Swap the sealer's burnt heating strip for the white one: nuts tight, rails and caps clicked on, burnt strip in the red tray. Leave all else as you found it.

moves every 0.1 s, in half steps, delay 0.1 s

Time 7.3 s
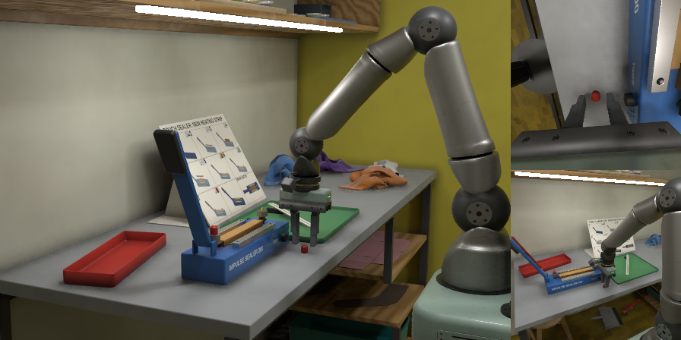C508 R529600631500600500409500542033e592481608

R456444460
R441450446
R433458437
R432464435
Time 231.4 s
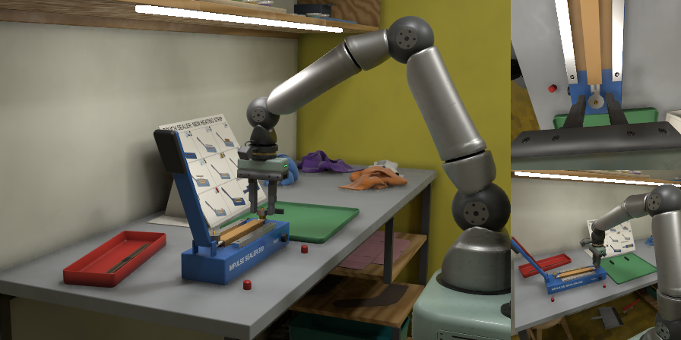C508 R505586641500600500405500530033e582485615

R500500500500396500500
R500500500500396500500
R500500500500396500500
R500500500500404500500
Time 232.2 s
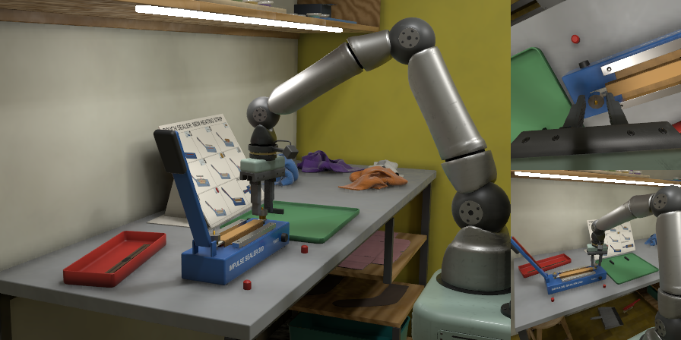C508 R505585641500600500436500424033e584486621

hold
hold
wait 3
R500500500500546500500e495498485
R500500500500590500500
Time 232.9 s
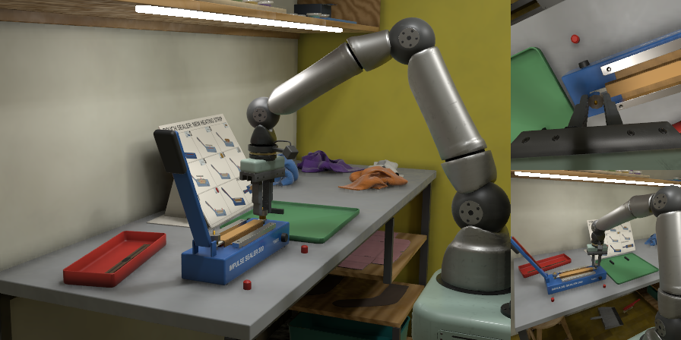C508 R505586641500600500436500423023e584486621

R501500499500602500500
R500500500500604500500
R500500500500604500500
R500500500499604501500
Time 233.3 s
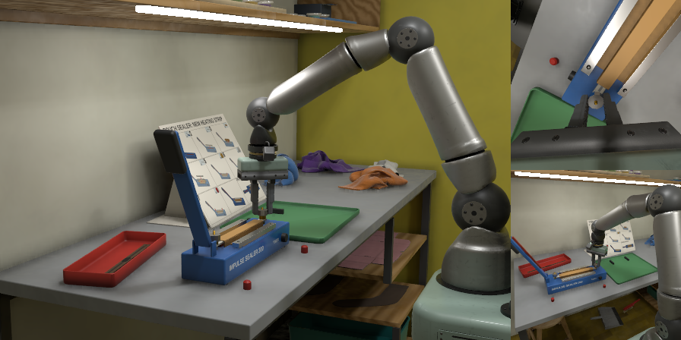C508 R505586641500600500401500487023e582485617

R500500500499602501500
R500500500500602500500
R500500500500604500500
R500500500500604500500
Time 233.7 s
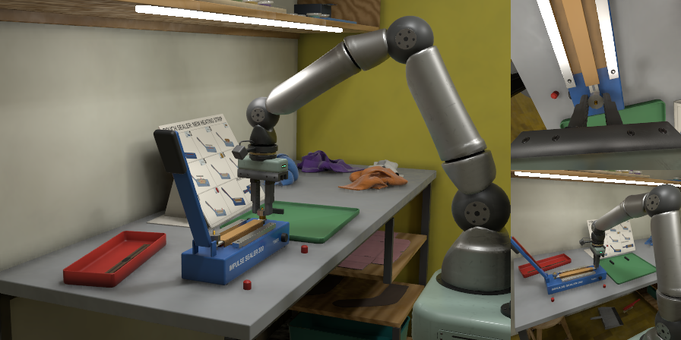C508 R505586641500600500421500562023e581485614

R500500500500602500500
R500500500500604500500
R500500500500604500500
R500500500500604500500
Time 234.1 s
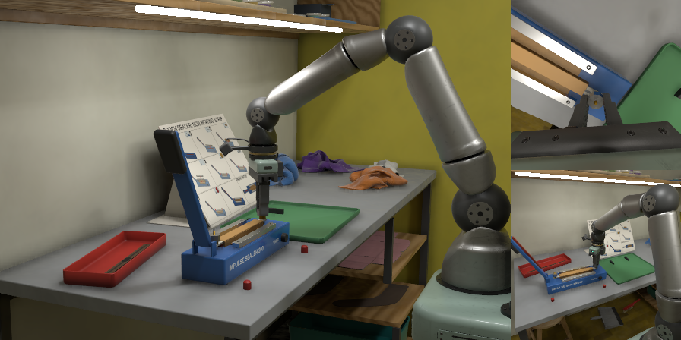C508 R505586641500600500490500599023e580485611

R500500500500604500500
R500500500500602500500
R500500500500602500500
R500500500500604500500
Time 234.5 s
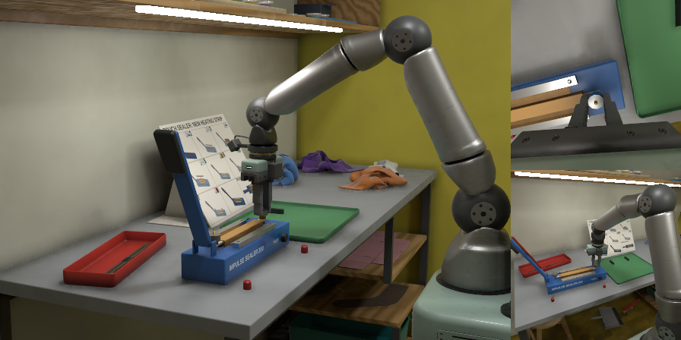C508 R505586641500600500564500577023e579485608

R500500500500604500500
R500500500500604500500
R500502500500604500500
R500502500500604500500
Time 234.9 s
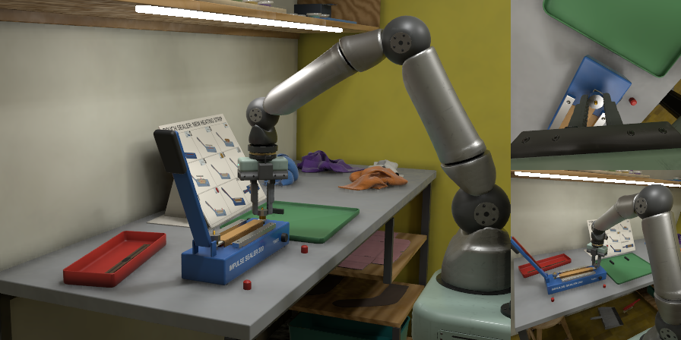C508 R505586641500600500600500507023e577486604

R500502500500604500500e492504476
R500502500500602500500
R500502500500602500500
R500502500500604500500
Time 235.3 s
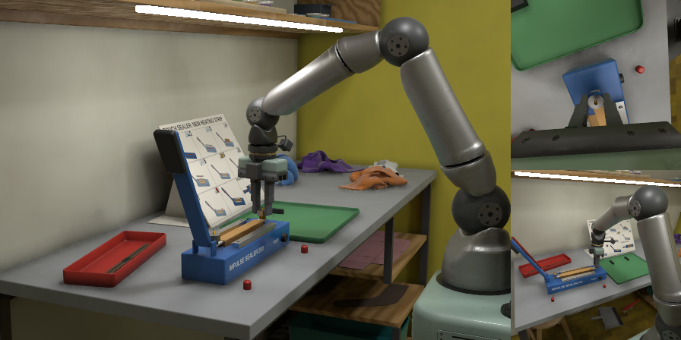C508 R505586641500600500575500434023e575487600

R501502499500604500500
R501502499500596500510
R501502499500558500500
R500500500500520500500
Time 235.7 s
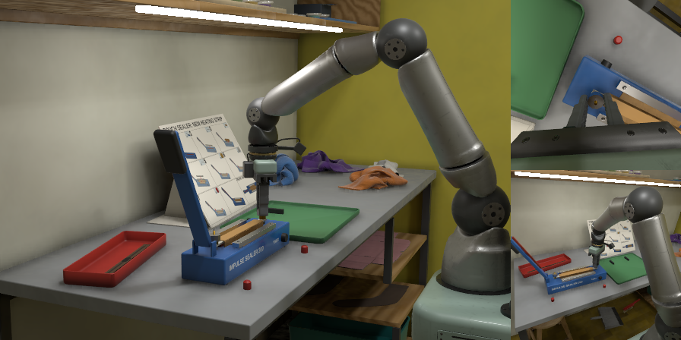C508 R505586641500600500506500400033e573488596

hold
R499500501500492500500
R501500501500454500500
R500500500500414500500
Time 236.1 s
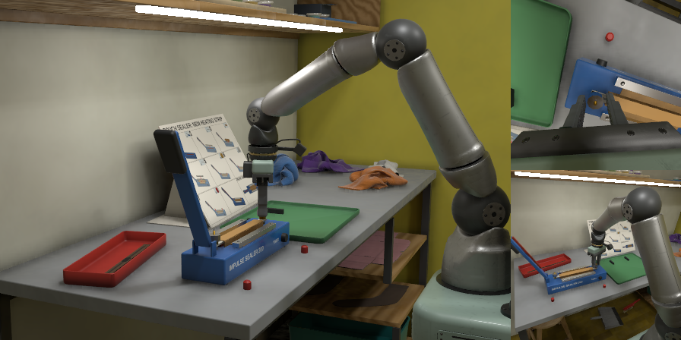C508 R505586641500600500500500400033e573488595

R500498500501398501500
R500500500501396501500
R500500500500396500500
R500500500500394500500
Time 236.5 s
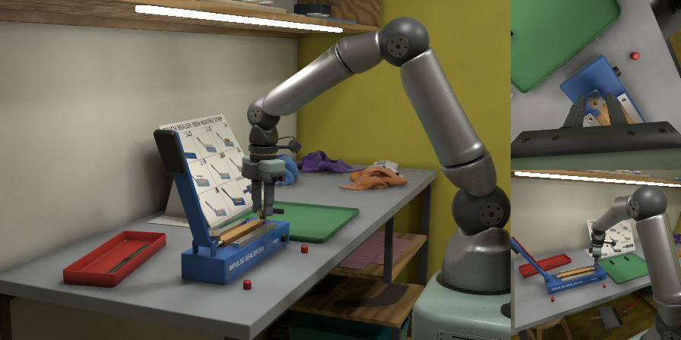C508 R505586641500600500566501425033e576487599

R500498500500394500500
R500500500500396500500
R500502500500396500500
R500500500500396500500
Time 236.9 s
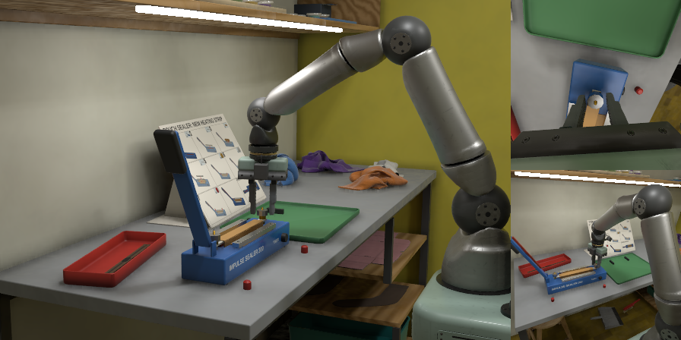C508 R505586641500600500600500496033e577486604

R500498500501396499500
R500500500501396499500
R500500500500394500500
R500500500500394500500
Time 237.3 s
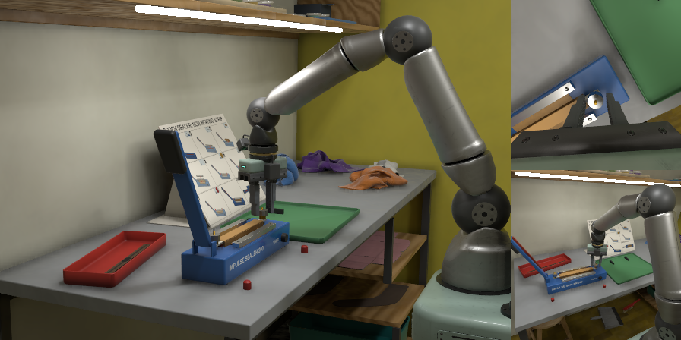C508 R505586641500600500572500570033e579486607

R500500500500396500500
R499500499500396500500
R500500500500396500500
R500500500500396500500
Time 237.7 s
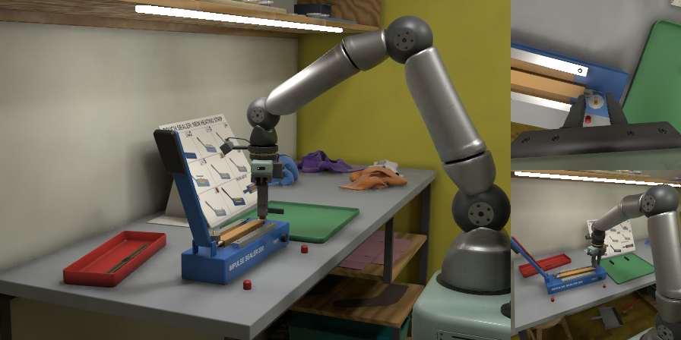C508 R505586641500600500499500600033e580485611

R500500500500396500500
R500500500500396500500
R500500500501396499500
R500500500500396500500
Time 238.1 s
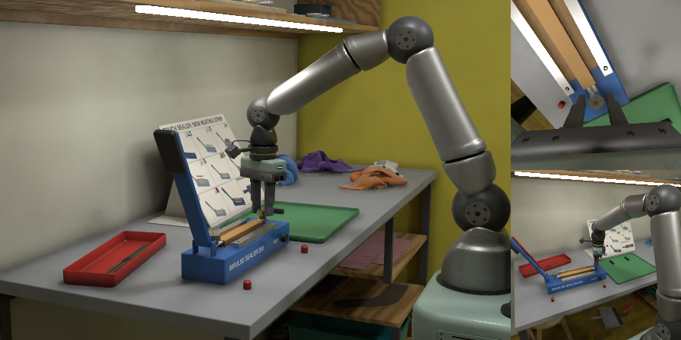C508 R505586641500600500427500568033e581485614

R500500500500394500500
R500500500500396500500
R500500500500396500500
R500500500500396500500e503500508
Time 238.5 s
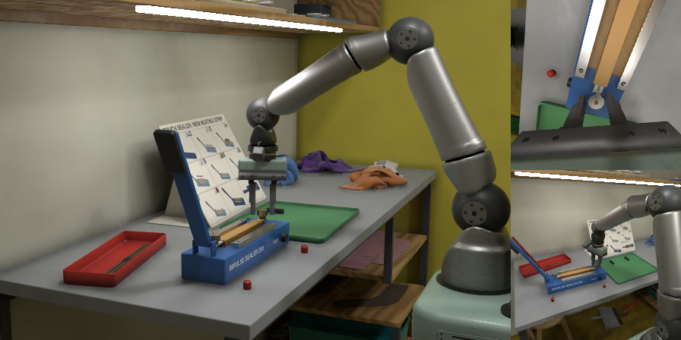C508 R505586641500600500400500494033e582486617

R500500500500396500500
R500500500500402500500
R501500501500440500500
R500500500500480500500
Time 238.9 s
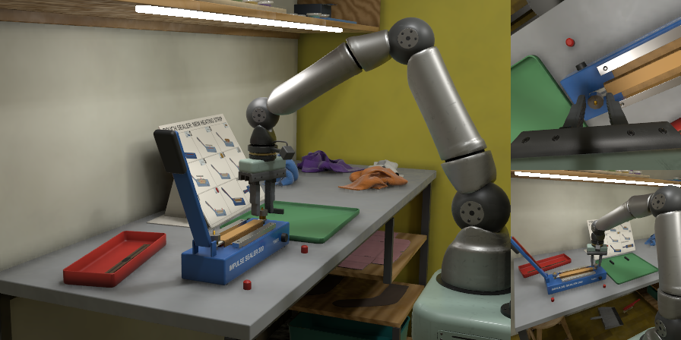C508 R505586641500600500434500425033e583486620

hold
R500500500500502500467
hold
hold
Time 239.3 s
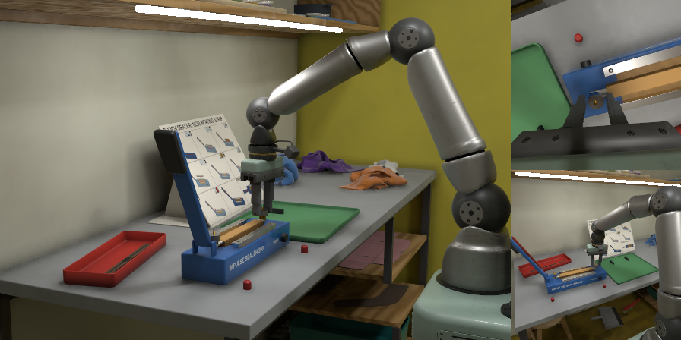C508 R505586641500600500441500419033e584486620

hold
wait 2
R500500500500544500500
R500500500500590500500
R500500500500604500500
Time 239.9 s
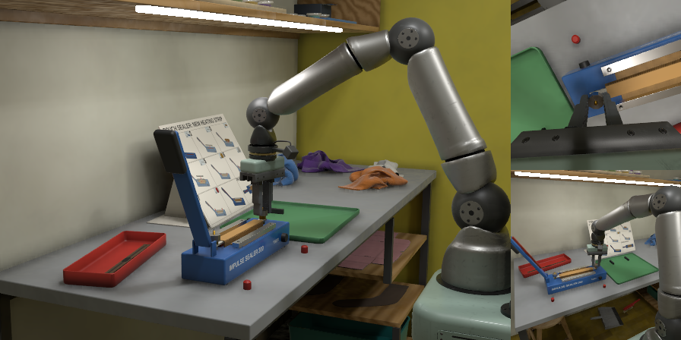C508 R505586641500600500430500429023e583486620

R500500500500604500500
R500500500500604500500
R500500500500604500500
R500500500500604500500
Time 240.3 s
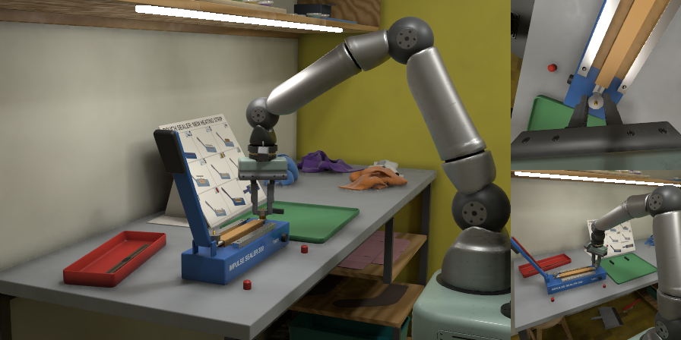C508 R505586641500600500400500501023e582486616

R501500501500606500500
R501500501500606500500
R501500501500604500500
R501500501500604500500
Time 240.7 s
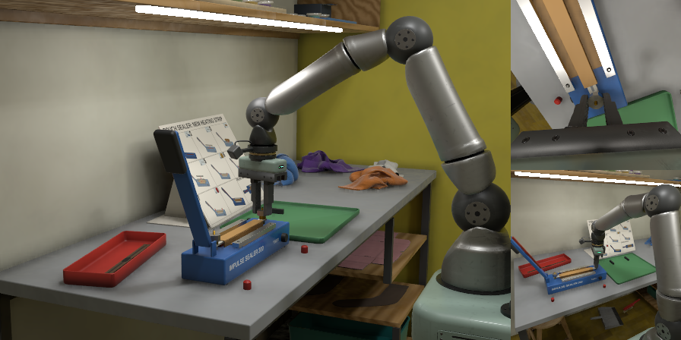C508 R505586641500600500432501574023e581485613

R503500500500606500500
R503500500500606500500
R503500500500604500500
R501500499500604500500
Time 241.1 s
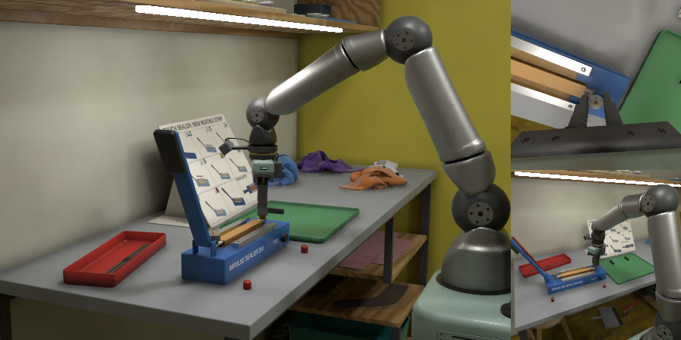C508 R505586641500600500507500600023e580485610

R501500499500604500500
R501502499500606500500
R501502499500606500500
R501502499500604500500
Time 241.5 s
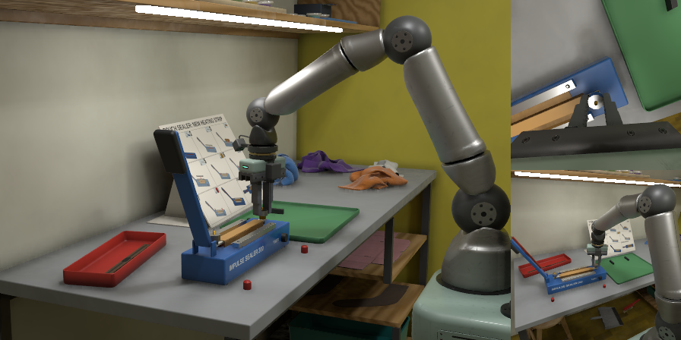C508 R505586641500600500577500564023e579486607

R501502499500604500500e492502476
R501502499500604500500
R501502499500604500500
R501502499500604500500
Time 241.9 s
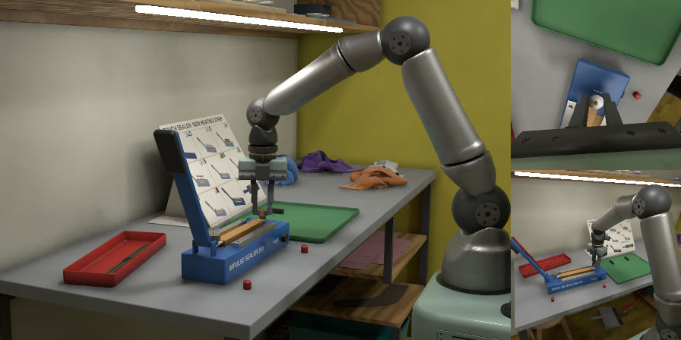C508 R505586641500600500599500489023e577486603

R501502499500606500500
R501502499500606500500
R501502499500604500500
R500502500500604500500
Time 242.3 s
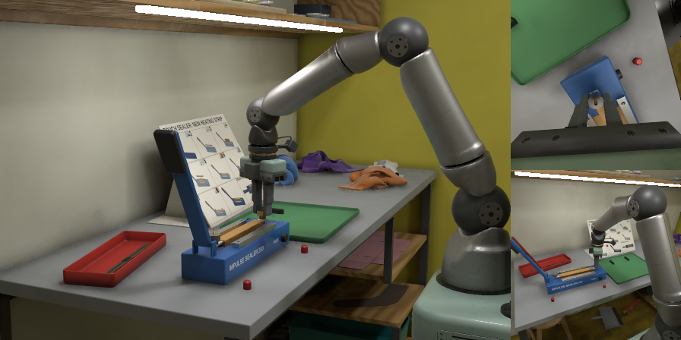C508 R505586641500600500560500420023e575487599

R500502500500596500510
R500502500500560500500
hold
R500500500
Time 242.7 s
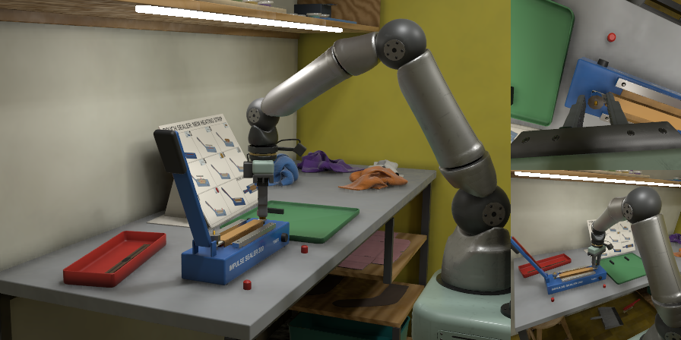C508 R505586641500600500498500400033e573488595

R500500500500492500500
R500500500500456500500
R500500500500416500500
R500500500500398500500
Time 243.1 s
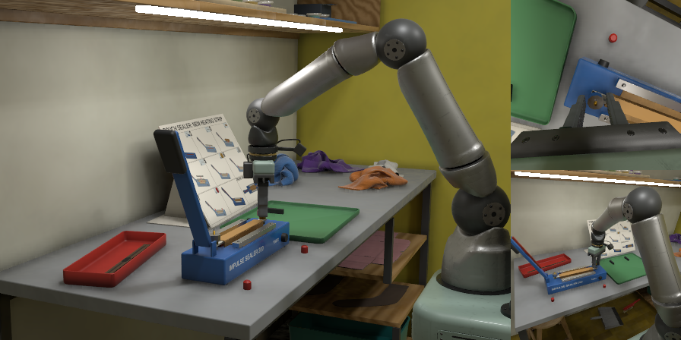C508 R505586641500600500512500401033e573488596

R500498500500394500500
R500500500500394500500
R500500500500396500500
R500500500500396500500
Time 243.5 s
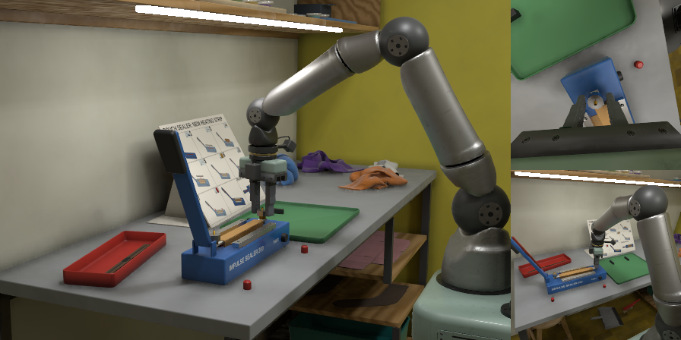C508 R505586641500600500580500440033e576486601

R500500500500396500500
R500500500500396500500
R500500500500396500500
R500500500500394500500
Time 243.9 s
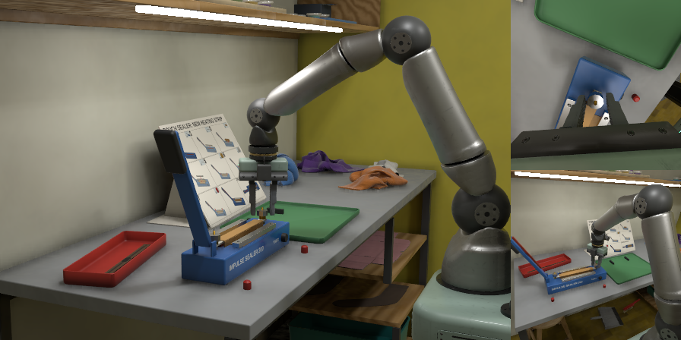C508 R505586641500600500599500516033e578486605

R500500500500394500500
R500498500500396500500
R500498500500396500500
R500500500501396499500
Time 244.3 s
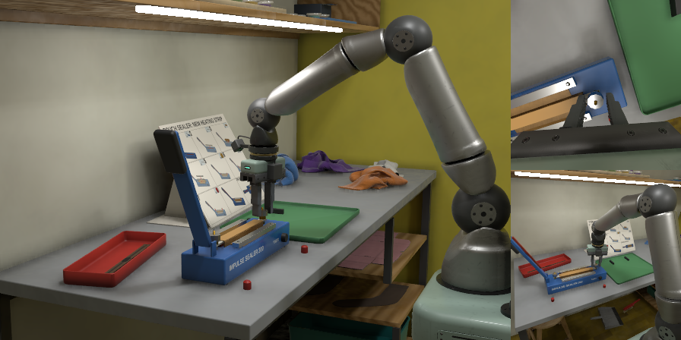C508 R506586641500600500557500582033e579485608

R500500500501396499500
R499500499500396500500
R500500500500396500500
R500500500500396500500
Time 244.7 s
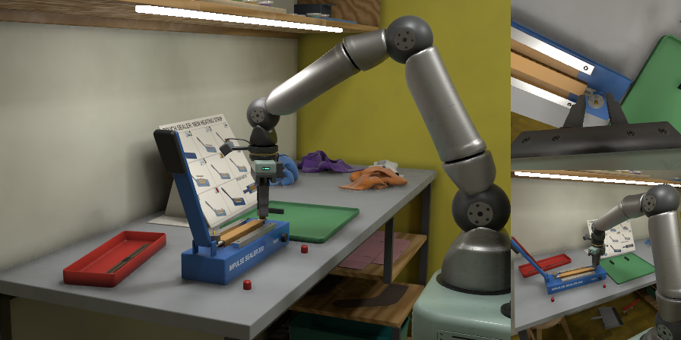C508 R505586641500600500480500598033e580485611

R500500500500396500500
R500500500500396500500
R500500500500394500500
R500500500500394500500
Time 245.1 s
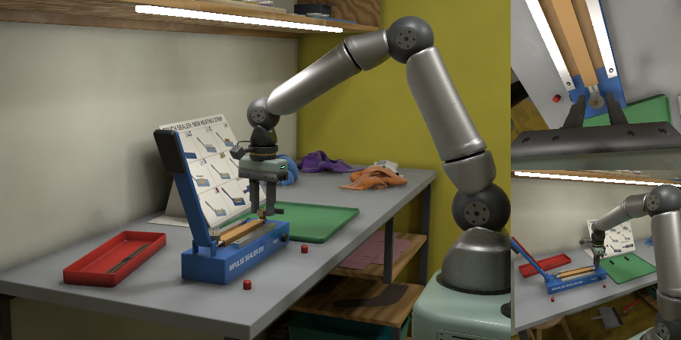C508 R505586641500600500415500553033e582485615

R500500500500396500500
R500500500500396500500e502500507
R500500500500396500500
R500500500501396501500
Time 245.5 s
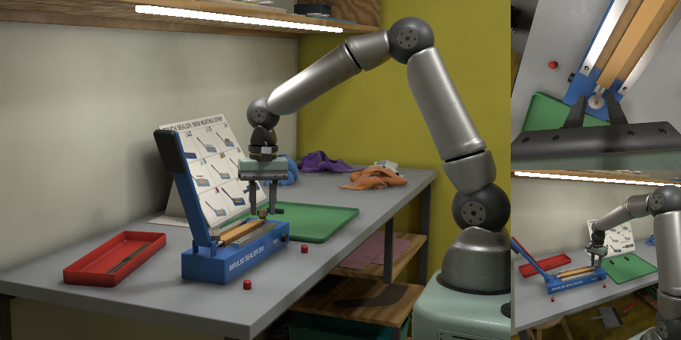C508 R506586641500600500403500474033e583486618

R500500503500404500500
R500500500500442500500
R500502500500480500500
hold
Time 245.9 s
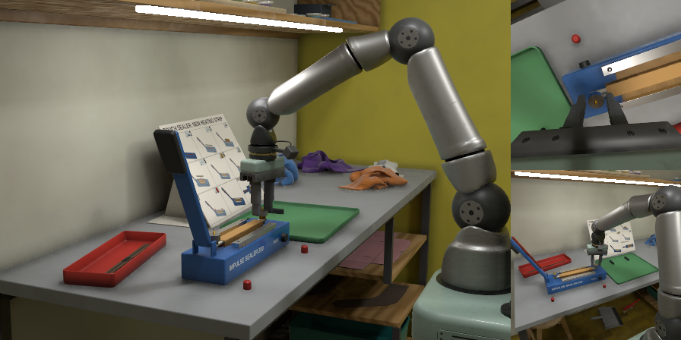C508 R505586641500600500439500421033e584486620

R499500499500500500467
hold
hold
hold
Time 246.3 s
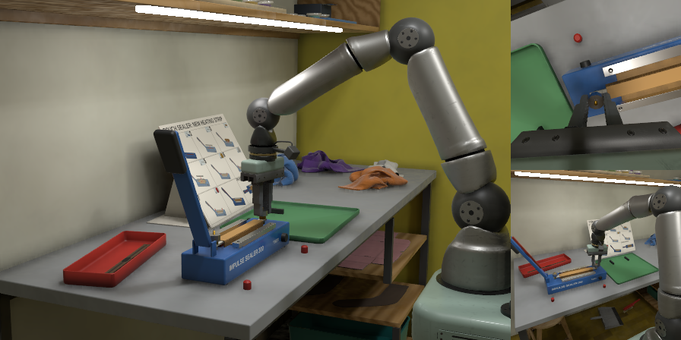C508 R505586641500600500440500420023e583486620

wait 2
R500500500500546500500
R500500500500590500500
R500500500500604500500
R500500500500606500500
